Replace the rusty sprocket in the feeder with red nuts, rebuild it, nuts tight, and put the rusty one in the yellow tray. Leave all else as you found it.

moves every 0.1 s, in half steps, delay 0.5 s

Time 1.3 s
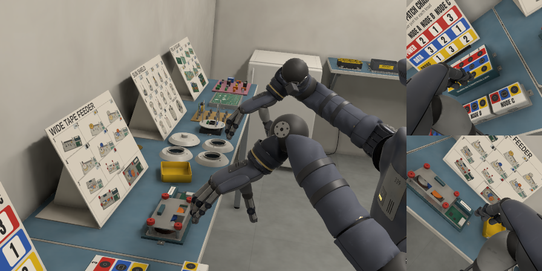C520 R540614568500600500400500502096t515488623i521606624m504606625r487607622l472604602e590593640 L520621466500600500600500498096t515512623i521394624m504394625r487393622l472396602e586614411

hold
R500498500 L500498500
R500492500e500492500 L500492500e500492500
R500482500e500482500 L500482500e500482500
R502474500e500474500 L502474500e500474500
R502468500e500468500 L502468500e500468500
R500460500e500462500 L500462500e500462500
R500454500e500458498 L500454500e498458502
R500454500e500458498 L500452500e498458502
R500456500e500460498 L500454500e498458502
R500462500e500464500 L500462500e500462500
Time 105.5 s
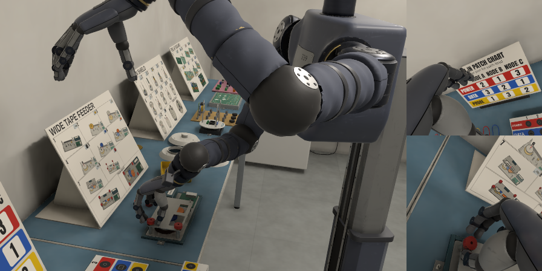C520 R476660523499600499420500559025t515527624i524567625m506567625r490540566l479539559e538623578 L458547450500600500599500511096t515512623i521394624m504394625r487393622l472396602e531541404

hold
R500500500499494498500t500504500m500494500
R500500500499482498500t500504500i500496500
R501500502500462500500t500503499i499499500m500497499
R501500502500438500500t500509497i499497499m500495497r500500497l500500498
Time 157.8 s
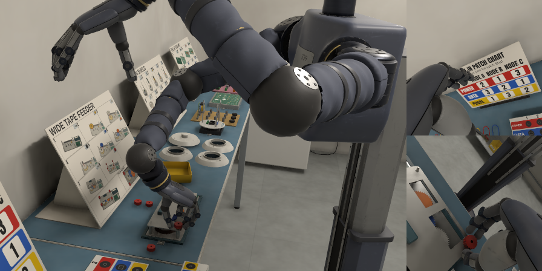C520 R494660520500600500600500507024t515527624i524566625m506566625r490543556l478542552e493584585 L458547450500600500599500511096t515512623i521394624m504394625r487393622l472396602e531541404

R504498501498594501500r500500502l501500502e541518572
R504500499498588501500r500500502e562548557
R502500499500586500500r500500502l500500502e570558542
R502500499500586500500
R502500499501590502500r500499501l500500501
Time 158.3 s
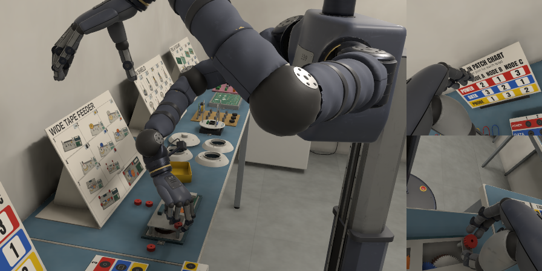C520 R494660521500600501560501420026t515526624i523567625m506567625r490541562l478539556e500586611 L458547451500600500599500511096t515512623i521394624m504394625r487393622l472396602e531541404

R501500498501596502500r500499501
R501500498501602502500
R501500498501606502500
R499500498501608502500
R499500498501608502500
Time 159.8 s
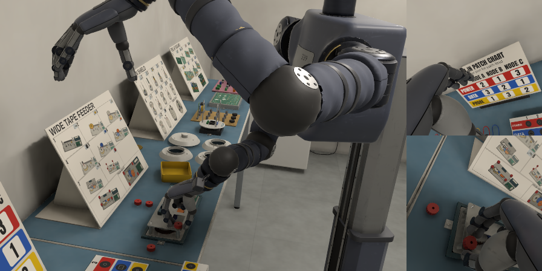C520 R495660520500600499417500556026t515526624i523567625m506568625r490540566l478539559e550626577 L458547450500600500599500511096t515512623i521394624m504394625r487393622l472396602e531541404

R499500498500496500500
R499500498500486500500i500495500m500496500
R500500500500474500500t500503500i500496500m500496500
R501500502500450500500t500503500
R501500502500426500500i501500500m500501500e474492584
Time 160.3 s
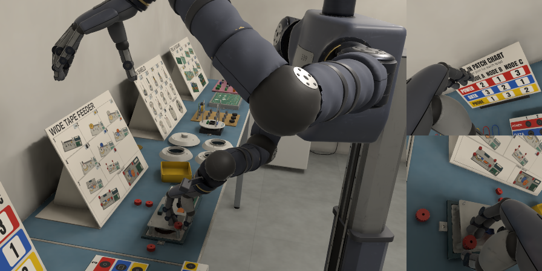C520 R495660521500600500423500563026t515526624i523567625m506567625r490540566l478539559e550626576 L458547451500600500599500511096t515512623i521394624m504394625r487393622l472396602e530541404

R501500502500408500500t500505499i500496499m500498499r500500499
R501500502500396500500t501513495i499492497m500494497r500500497l501500498
R501500502500392500500t501519493i498489496m500490496e441456614
R500500500498390499500r500500497l501500497
R500500500498390499500i498490497r500500497
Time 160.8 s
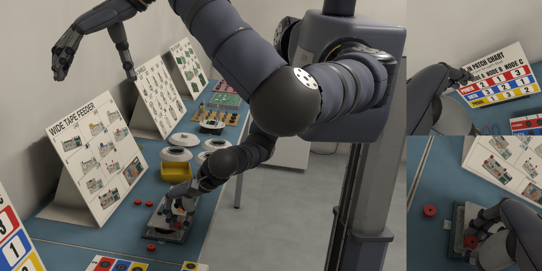C520 R495660520500600500407500538016t515531624i524562626m506562625r490540566l478539559e547625588 L458547450500600500599500511096t515512623i521394624m504394625r487393622l472396602e531541404

R500498500498392499500l501500498
R500500500499396498500t500518494r500500497l500500498e407414545
R500500500499402498500l500500498
R500500500499410498500
R498500501499416498500r500501497l500501498
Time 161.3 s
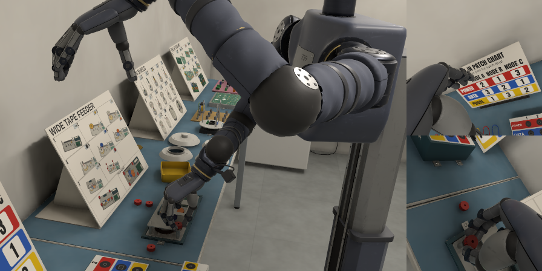C520 R495660520500600501418500443013t516533623i524561625m506561624r490540563l479539557e531613615 L457547451500600500599500511096t515512623i521394624m504394625r487393622l472396602e531541404

R498500501499418498500
R498500501499416498500
R498500501499414498500r499501499l500501498
R499500498499408498500
R499500498500398500500e465490414
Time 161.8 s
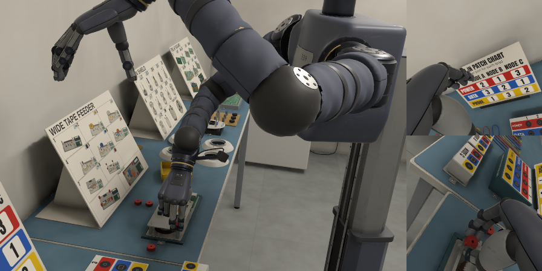C520 R495660521499600501497501400013t515533624i524560625m506561624r490540559l479540554e508592619 L457547450500600500599500511096t515512623i521394624m504394625r487393622l472396602e531541404

R499498498500392500500r500501499
R499498498500390500500
R501496498500390500500e477484398
R501496498500390500500
R501496498500390500500
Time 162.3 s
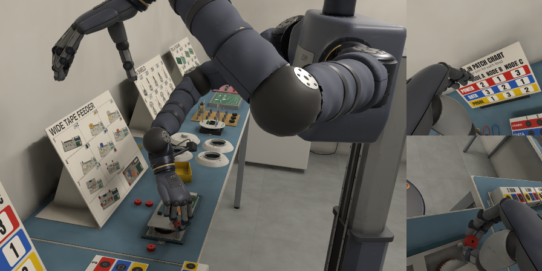C520 R494660521500600500579500438013t515533624i524560625m506561624r490541557l478541551e497587603 L458547451500600500599500511096t515512623i521394624m504394625r487393622l472396602e531541404

R501498498501390502500e492470415
R502498499501414502500
R502498499502458501500
hold
hold
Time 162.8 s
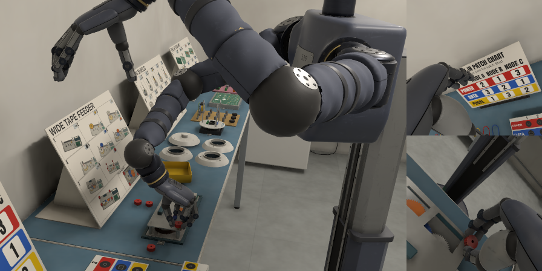C520 R494659520501600499596500527013t515533624i524560625m506561624r490542556l478541551e492583577 L457547450500600500599500511096t515512623i521394624m504394625r487393622l472396602e530541404

R500494500
R501486498500504500500
R502478491500524500500e494490510
R503476480500548500500e496494516
R503486458498568501500e502508506
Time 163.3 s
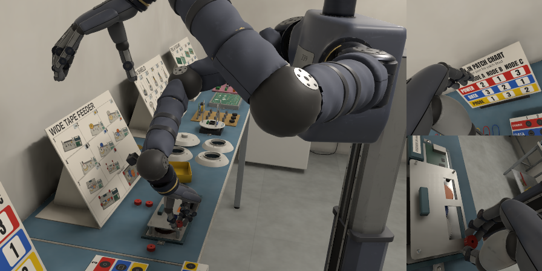C520 R494659520500600500572500570013t515533624i524560625m506561624r490542556l478541551e492579569 L458547450500600500599500511096t515512623i521394624m504394625r487393622l472396602e530541404

R504506441500578500500e512522497
R504538455500582500500e515536510
R502562479498582501500e517544537
R501560496498574501500e516540548
R501544502498560501500
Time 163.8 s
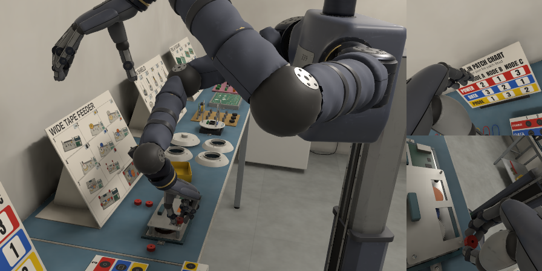C520 R495654515500600500591500543013t515533624i524560625m506562625r490542556l478541551e491578571 L458547450500600500599500511096t515512623i521394624m504394625r487393622l472396602e531541404

R501530504498534501500
R501522502
hold
hold
R500502500
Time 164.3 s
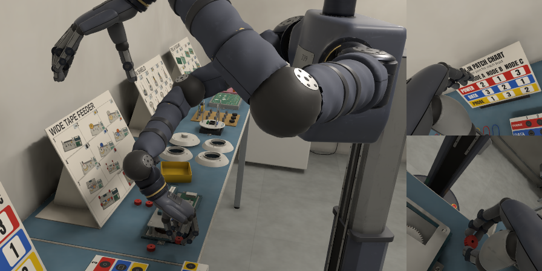C520 R495666509500600500598500478013t515533624i524560625m506562625r490542556l478541551e495588578 L457547450500600500599500511096t515512623i521394624m504394625r487393622l472396602e531541404

hold
Rt501513496i499494498m500493498r500501500
R501500502t500505499i500498499m500498499
Rt500499500i500501500m500501500r500499500
R500498500t500498500i500502500m500502500r500499500
